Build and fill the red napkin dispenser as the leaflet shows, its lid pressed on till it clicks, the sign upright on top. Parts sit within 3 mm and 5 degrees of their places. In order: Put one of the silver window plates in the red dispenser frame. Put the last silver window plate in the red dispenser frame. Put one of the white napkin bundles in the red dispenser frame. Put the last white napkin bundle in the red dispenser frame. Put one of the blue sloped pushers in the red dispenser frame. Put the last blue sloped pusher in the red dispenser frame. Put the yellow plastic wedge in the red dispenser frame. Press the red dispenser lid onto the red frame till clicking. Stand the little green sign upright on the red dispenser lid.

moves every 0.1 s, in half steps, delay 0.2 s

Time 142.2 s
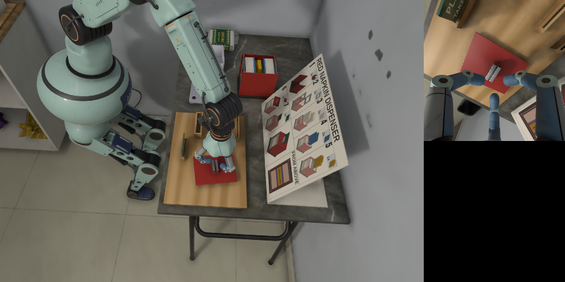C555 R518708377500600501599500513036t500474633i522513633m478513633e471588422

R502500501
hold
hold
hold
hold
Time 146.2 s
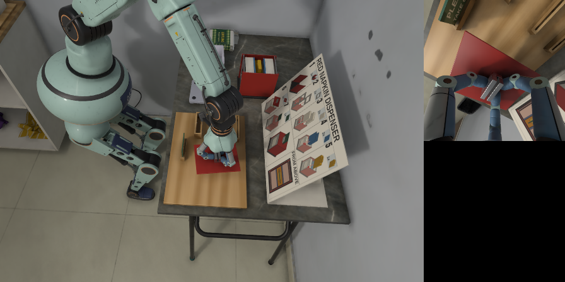C555 R520699381502600501599498512019t500480632i513510631m487510631e468582427

R542442599500504500500
R542450604500506500500
R544458606502506501500
R544466609502504501500
R547476611502504501500
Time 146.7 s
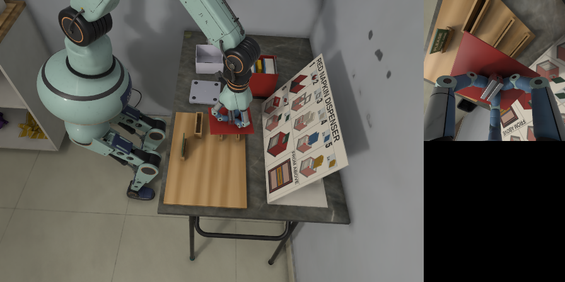C555 R531684409501600500600499507019t500480632i512510631m487510631e466573443

R549486612501506498500
R547494614501506498500
R546498613503506500500
R547500614
R547500614501504498500
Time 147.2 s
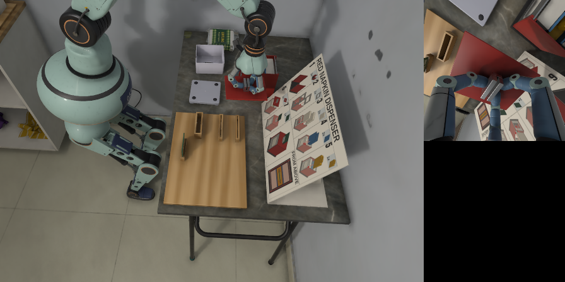C555 R543680440500600500600500502018t500480632i512510631m487510631e469574454

R546502610500506500500
R540504597
R535506585503504500500
R528514569501504498500
R521522552
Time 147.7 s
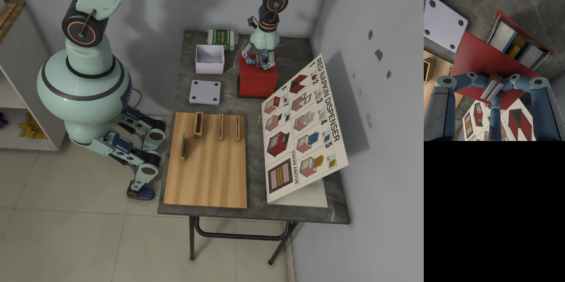C555 R555681469500600500600500498018t500480632i512510631m488510631e477580465

R512524529
R504522511
R500514503
hold
hold
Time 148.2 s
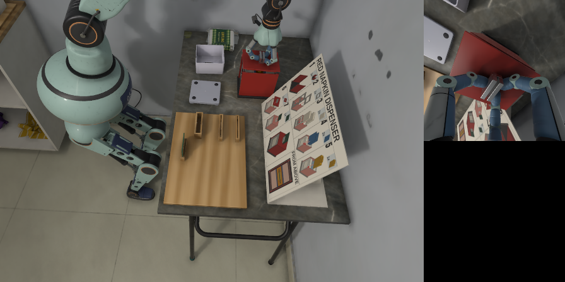C555 R558686476500600500600500497018t500480632i512510631m488510631e481584468

hold
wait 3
R500502500501500498500
R500504500
R500506500500500497500
R500506500498500496500
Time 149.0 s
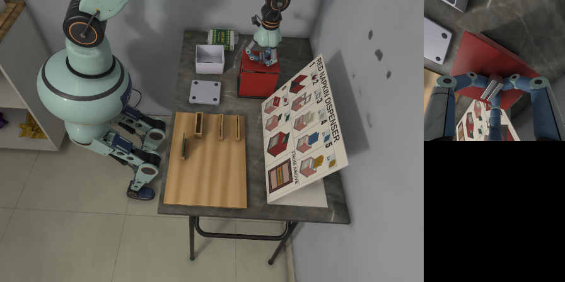C555 R558687476501600501600499497018t500480632i512510631m488510631e481584468

R500504500
R500504500
hold
R500502500
R500502500
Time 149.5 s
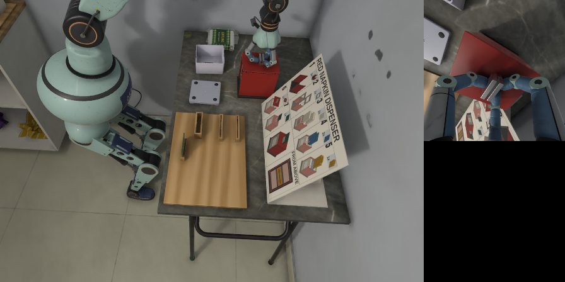C555 R558688476503600500600497497018t500480632i512510631m488510631e480584468

hold
R500502500
hold
hold
hold
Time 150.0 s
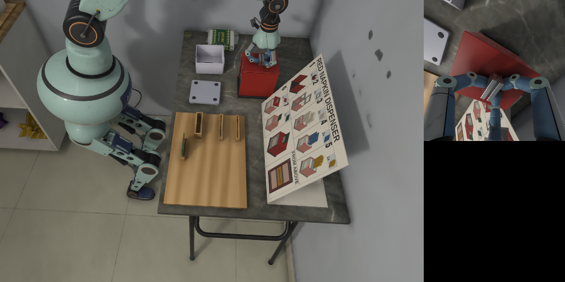C555 R558689476503600500600497497018t500480632i512510631m488510631e481584468

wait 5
R501496498
R501494498
R501494498501500498500
R501496498503500500500
hold
R503500500
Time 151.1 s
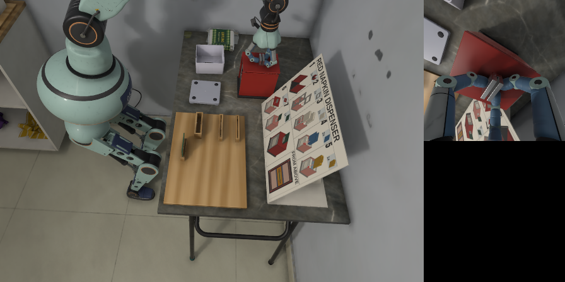C555 R558688476503600501600497497018t500480632i512510631m488510631e480583468

hold
R500502500
hold
R500502500
R500504500
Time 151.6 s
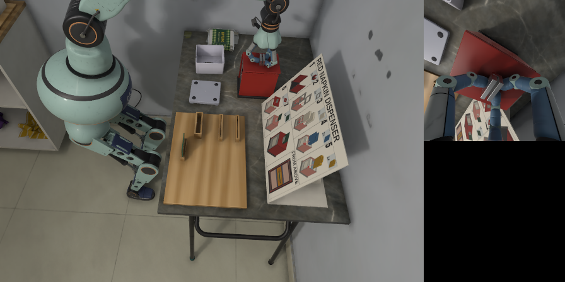C555 R559688476503600502600497497018t500480632i512510631m488510630e481584468

hold
R500498500
hold
hold
hold
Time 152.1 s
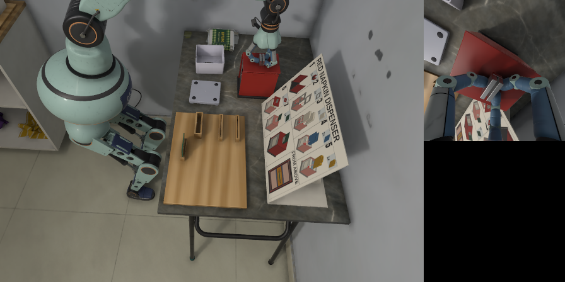C555 R559688476503600502600497497018t500480632i512510630m488510630e481584468

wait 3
R500498500
R500496500
R500496500499498502500
R500498500499498504500
hold
hold
R500502500
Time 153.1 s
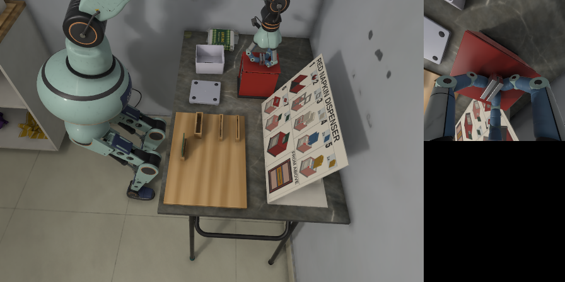C555 R559688476501600501600499498018t500480632i512510630m488510630e481584468

hold
R500502500
R500502500
hold
R500500500
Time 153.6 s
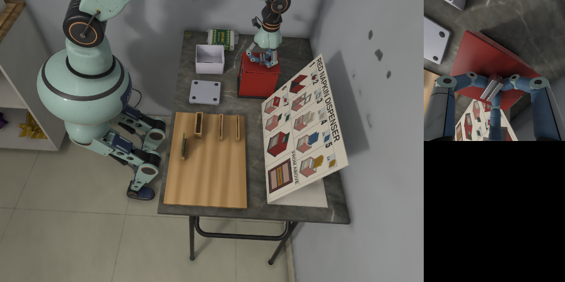C555 R559688476501600501600499498018t500480632i512510630m488510630e481585468

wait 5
R500498500
R497496500
R496496502
hold
hold
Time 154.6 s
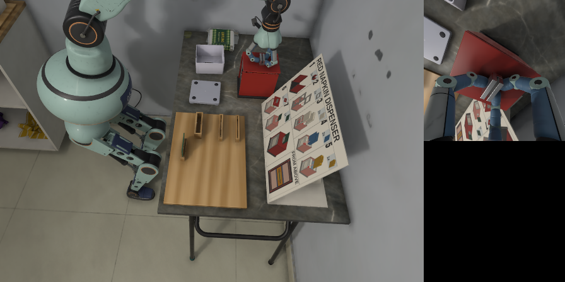C555 R558688476501600501600499498018t500480632i512510630m488510630e481584468

R500502500
hold
R500502500
hold
R500502500
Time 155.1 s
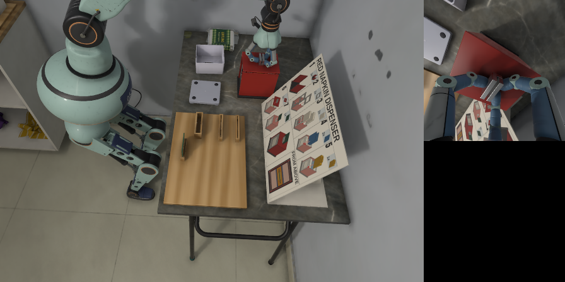C555 R558688476501600501600499498018t500480632i512510630m488510630e481584468

hold
R500502500
R500502500
R500502500
R500498500
hold
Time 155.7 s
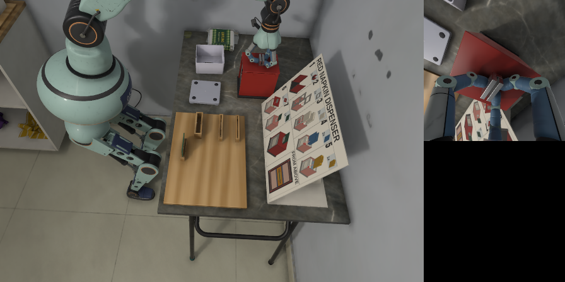C555 R558689476501600501600499498018t500480632i511510630m488510630e481585468

hold
R500500500
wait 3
R500498500
R501494498
R501494498
R501496498
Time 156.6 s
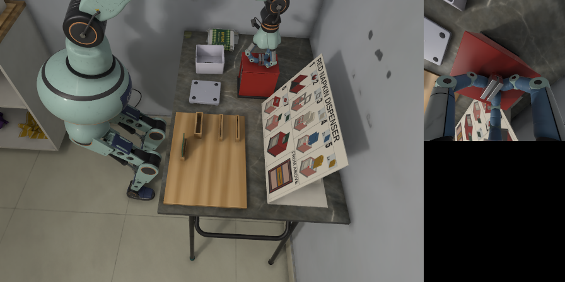C555 R558689476501600501600499498017t500480632i511510630m488510630e481584468

R500498500500502500500
R500502500
hold
R500502500
R500502500
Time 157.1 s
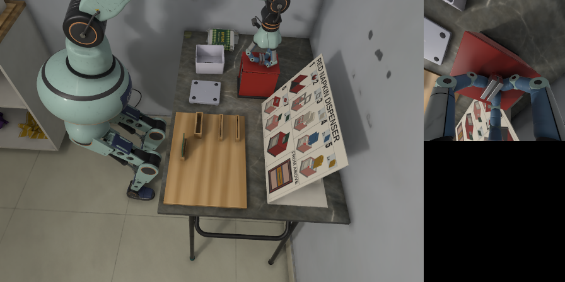C555 R558688476501600501600499497017t500480632i511510630m488510630e481584468

R500502500
R500502500
R500504500
hold
R500498500
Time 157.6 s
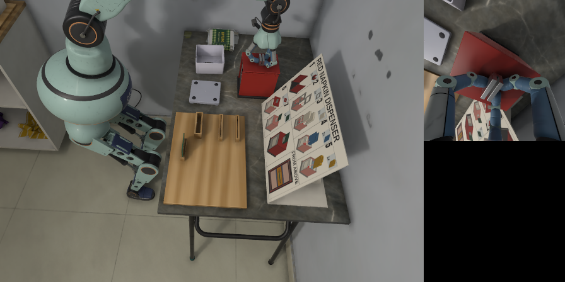C555 R558689476501600501600499497017t500480632i511510630m489510630e481585468

hold
R501498498
hold
hold
hold
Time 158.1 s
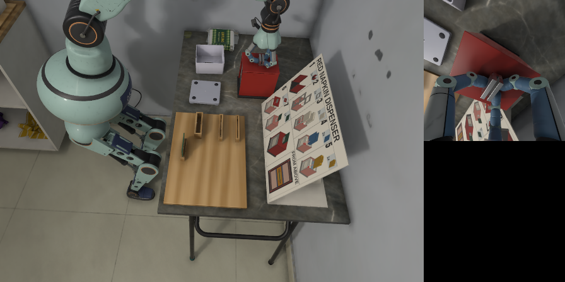C555 R558689476501600501600499497017t500480632i511509630m489510630e481585468

hold
R501496498
R503494500
R502494501501500498500
R502496501503500497500
R502498501
R500502500
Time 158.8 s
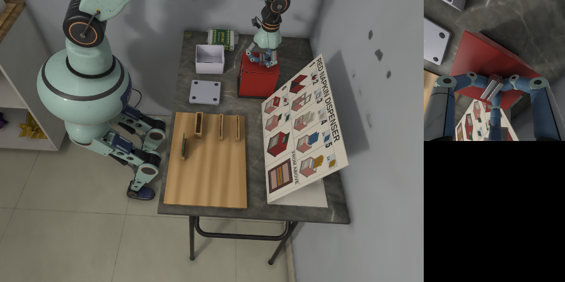C555 R559688476502600502600498497017t500480632i511510630m489510630e481584468

hold
R500502500
R500502500
R500504500
R500500500
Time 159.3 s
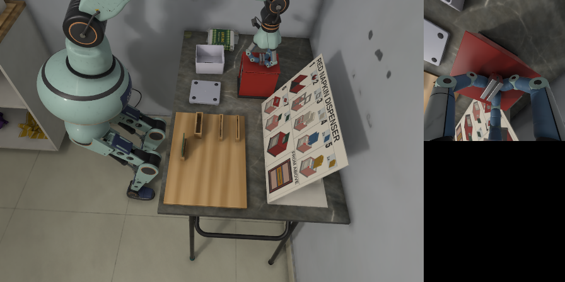C555 R559688476503600502600498497017t500480632i511510630m489510630e481584468

hold
hold
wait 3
R502498501
R502494501
R501494498500500503500
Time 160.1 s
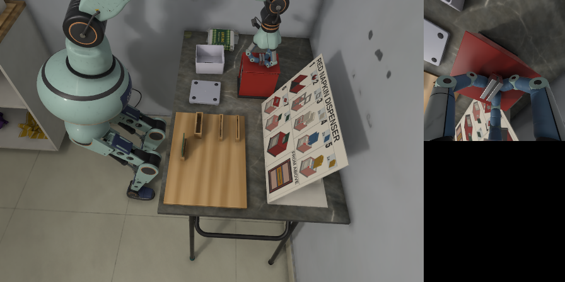C555 R559688476502600502600498497017t500480632i511509630m489510630e481584468

R501498498499500504500
hold
hold
R500500500
R500502500
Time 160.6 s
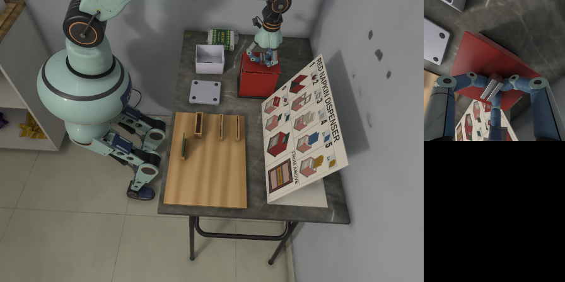C555 R559688476501600502600499497017t500480632i511510630m489510630e482585468

hold
R500502500
R500502500
hold
R500502500
R500504500
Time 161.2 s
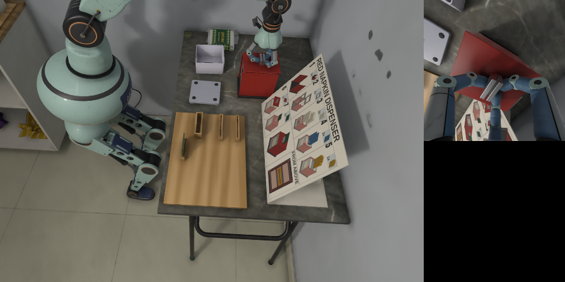C555 R559688476501600502600499497017t500480632i511509630m489510630e482585468

hold
R500498500
hold
hold
hold
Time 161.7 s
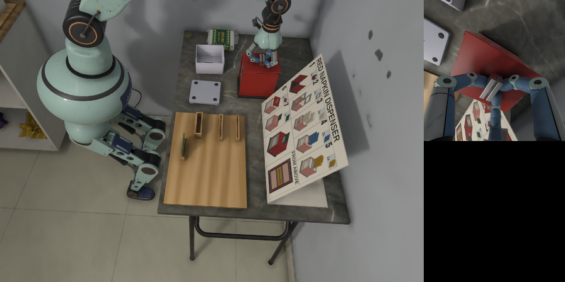C555 R559689476501600502600499497017t500479633i511509630m489510630e482585468

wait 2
R500498500500498503500
R500496500
R497496500500500503500
R496496502500500506500
R496498502
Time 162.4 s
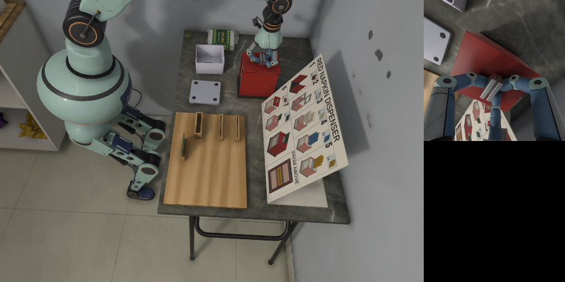C555 R559688476499600502600501498017t500480632i511510630m489510630e482586468

R497502500500500503500
R500502500
R500502500
R500502500
R500502500
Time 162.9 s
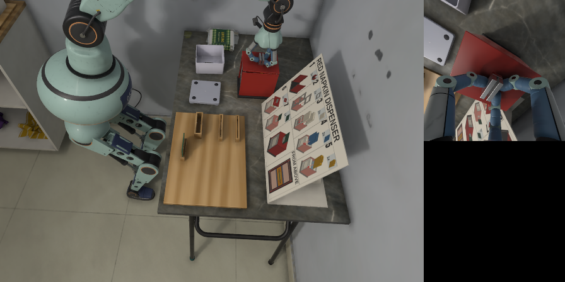C555 R558688476496600502600504498017t500480632i511510630m489510630e483586468

R500502500
R500502500
R500502500
R500502500
R500502500
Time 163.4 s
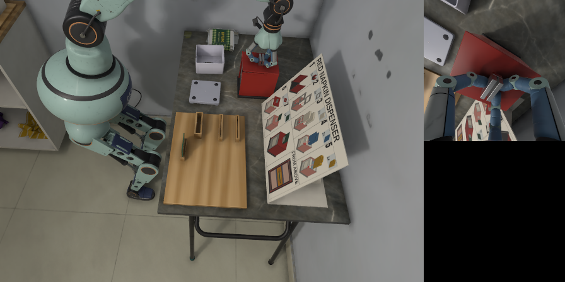C555 R558689476496600502600504498017t500480632i511510630m489510630e483587468

R500504500
hold
R500500500
hold
hold
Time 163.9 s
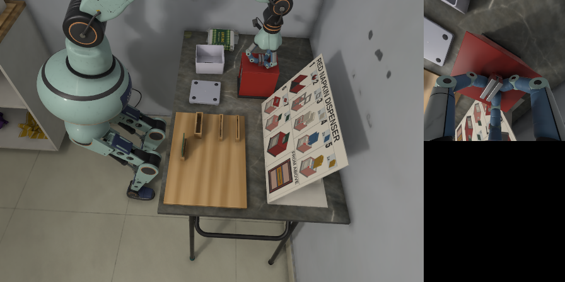C555 R558689476497600502600503498017t500480632i511510630m489510630e483587468

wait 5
R500504500
R500508500
R499510502
R499514502
R500516500
R500518500
R500520500
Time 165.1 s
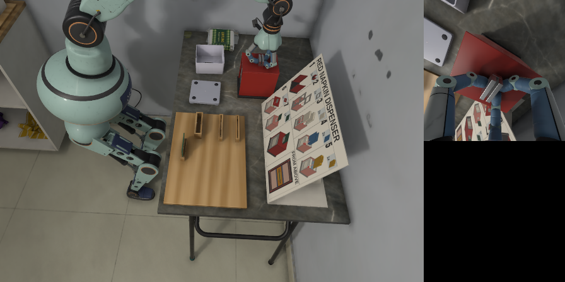C555 R558690476497600502600503498016t500480631i510510629m490510629e483587468

R500524500
R502526501
R502528501
R502500501
hold
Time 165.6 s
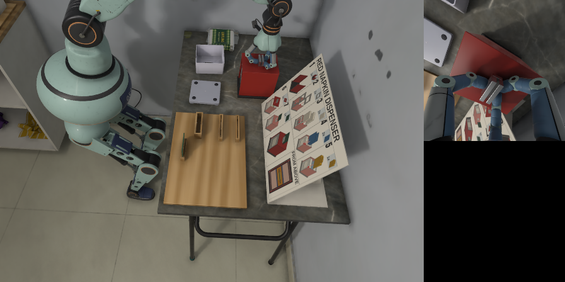C555 R558691476497600502600503498016t500480629i509510628m490510628e484588468

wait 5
R502502501
R502500501
R502498501
hold
R502496501
R502494501
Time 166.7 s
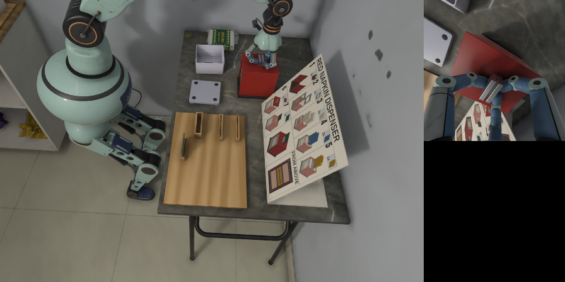C555 R558690476496600502600504498016t500480631i509510630m490510630e483587468

R500500500
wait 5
Rt500507497i498496498m502496498
Rt500505498i500497499m500497499
Rt500501499i506500501m495500501
Rt500496501i510503503m490503503
Rt500495501i512503503m489503503
Rt500495501i511503503m489503503
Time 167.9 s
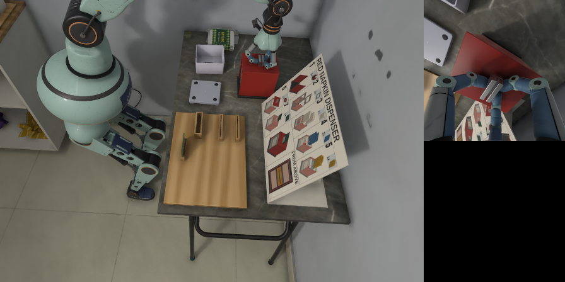C555 R558690476497600502600504498021t500479632i513510630m487511630e483587468

Rt500498501i507501502m492502502
Ri505501501m493501502
Rt500501500
hold
R500502500
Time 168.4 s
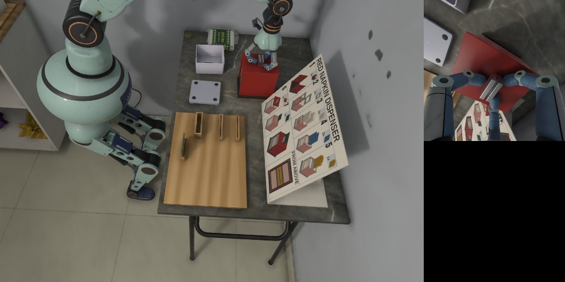C555 R558690476497600502600503498035t500475633i523512632m478512632e483587468

R500492500m497501502
R500474500
R494456492500500497500i499500500m501500500
R483444480499500492500i498500500m503500499
R460454455497500479500
R436472427494500466500
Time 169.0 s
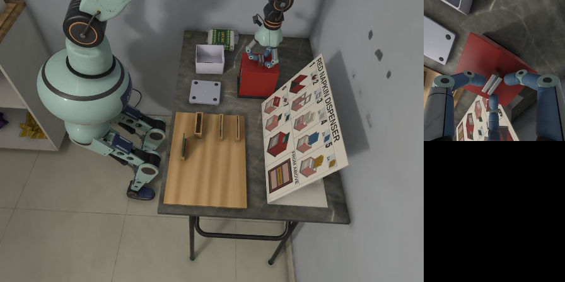C555 R557683475498600502600502498037t500475633i524513633m475513634e478581467

R419486410493500462500
R414492406493500462500
R414494406492500469500
R416496407493502478500
R419498404492502488500
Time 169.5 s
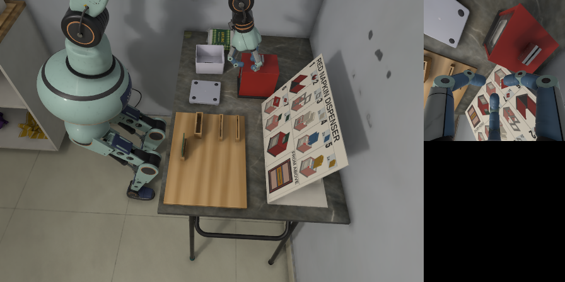C555 R539677453530595497595470498035t500475633i522513633m478513633e451561461

R420502403493502499500
R418510402504500511500
R421518401518498518500
R427528404532496522500
R430536406545494525500
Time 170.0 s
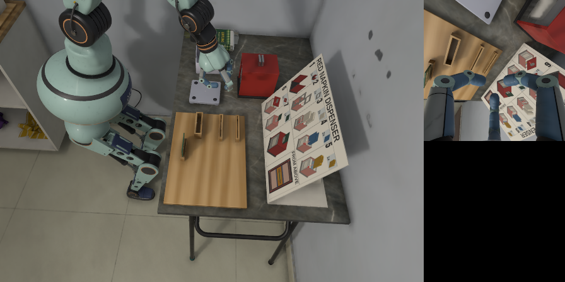C555 R517678427534594496594466498035t500475633i522513633m478513633e441558456

R436538411552494526500
R441540415553492527500
R441544421550492524500
R446548428544494522500
R462552449533496517500
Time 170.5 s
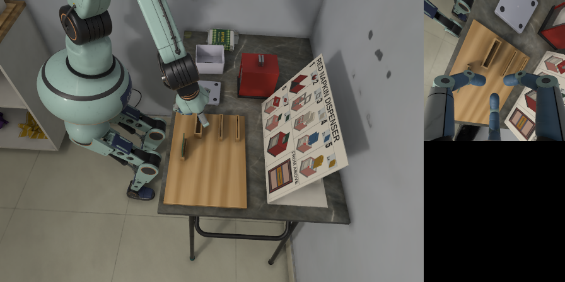C555 R498687403512592538599489495035t500475633i522513633m478513633e455572427

R480558475518496510500
R492550491507498504500
R497534497
R500518500
hold
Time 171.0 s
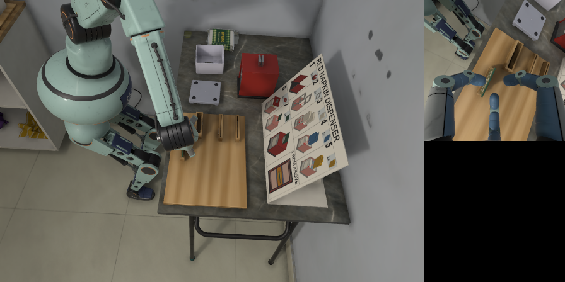C555 R490701394502582558600500497035t500475633i522513633m478513633e460587411

R500502500
hold
hold
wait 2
R500510503t500504500i496497500m505497500
R500522503
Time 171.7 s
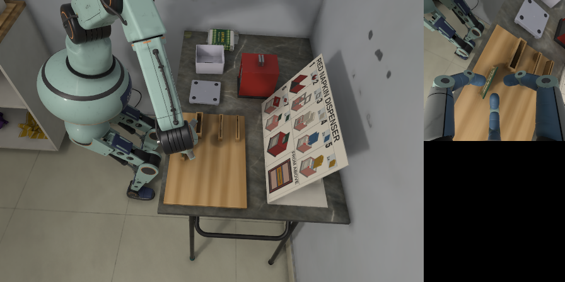C555 R490702394502582557600500497035t500475633i522513633m478513633e460587411

R499526502t500504500i496497500
R500526500t500503500i496498500m504498500
R500524500498500499500t500499499i499499499m501499499
R500520500t500501498i496498497m504497497
R500512500t500500499i498499499m502499499
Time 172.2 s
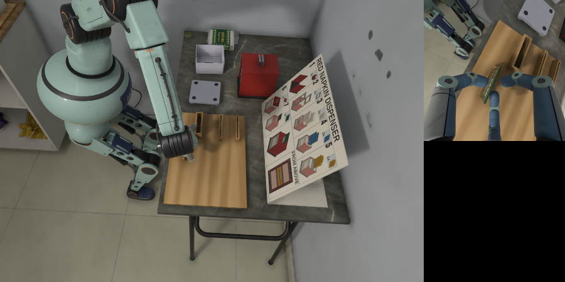C555 R490709395502582557600500497023t500480633i517510633m484510633e462591408

Rt500503499i496498498m504498498
Rt500503499i496498498m504498498
Rt500502501i501501501m499501501
Rt500500501i500500501m500500501
Rt500503502i498499503m502499503
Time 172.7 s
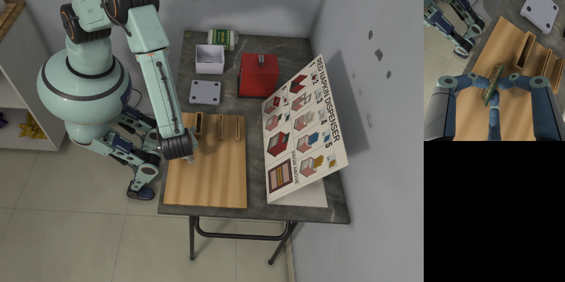C555 R490710395502582557600499497016t500482631i514508631m487508631e462592408

Rt500504501
Rt500505501i497498501m503498501
Rt500505500i496497500m505497500
Rt500505500i495497500
Rt500505500m505497500
Rt500501499i499500499m501499499
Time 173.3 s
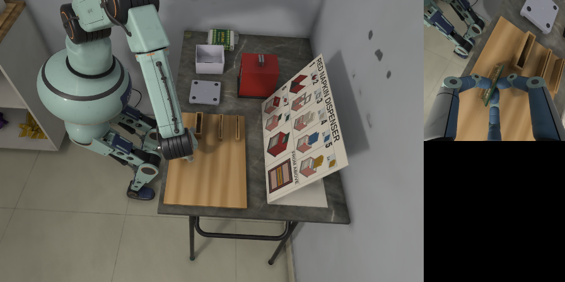C555 R490710395502582557600499497007t500488633i510506633m491506633e462592408

Rt500502498i497498497m503497497
Rt500504496i495496495m505496495
Ri496496496
Rt500505497i496496497m505496496
hold
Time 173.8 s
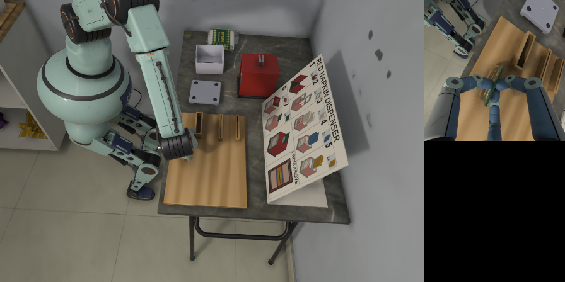C555 R490710395502582557600499497002t500489632i507505632m494505632e462592408

hold
R500488500i496497497m504496497
R500476500
R500462500
R502450501
R505434504
R508422512
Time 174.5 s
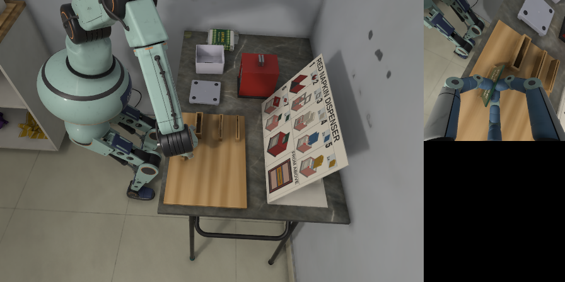C555 R491704395502582557600499497002t500490632i507505632m494505632e460587411

R527420533
R549420557502500501500
R561424570
R564428576
R567434581
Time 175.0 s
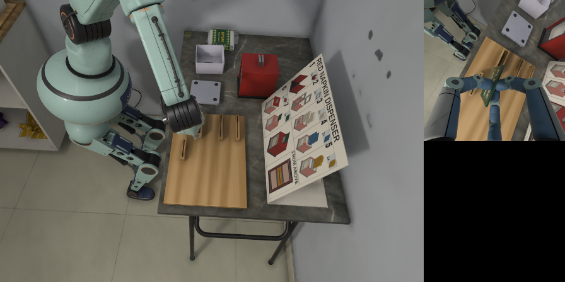C555 R498683404502582557600500497002t500490632i507505632m494505632e458575425

R571440584
R574452586
R578466590
R580480592502500501500
R581490593
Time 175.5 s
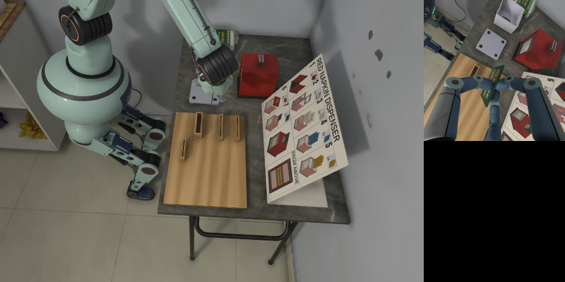C555 R517667427501582557600500497002t500490632i507505632m494505632e459570439

R580498594
R581502596501500498500
R580502594
R580502592
R575504585
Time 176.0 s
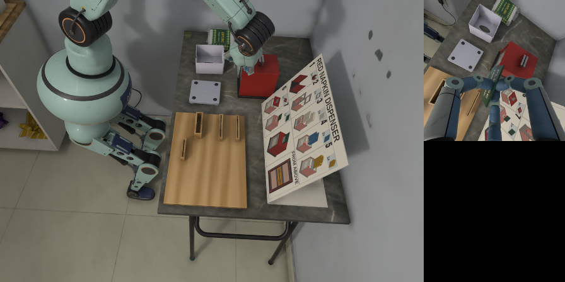C555 R539664453499582557600502498002t500490632i507505632m494505632e468574447

R566508574
R550518558501500498500
R537526542
R523528522
R511524509
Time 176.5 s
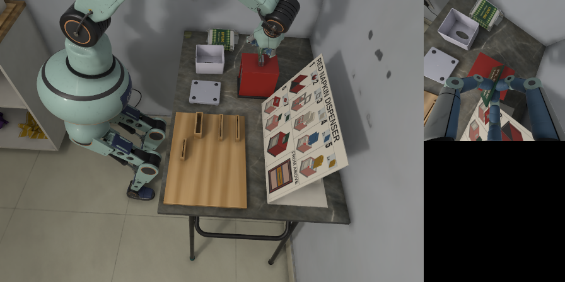C555 R556667474499582557600502499002t500490632i507505632m494505632e478582453

R502514501
R500506500
hold
R500500500
hold
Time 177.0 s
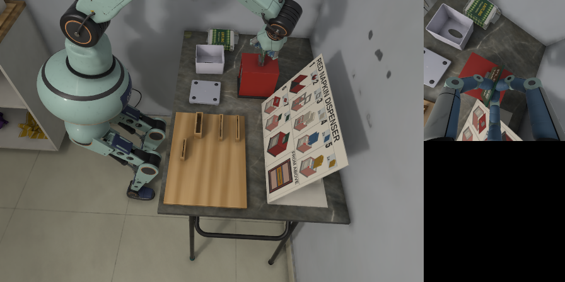C555 R558671476500582557600502498002t500490632i507505632m494505632e480584453

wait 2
R499502502500500497500
R497504503498502493500
R497504503497504492500
R496504502497504492500
R496504502497502495500
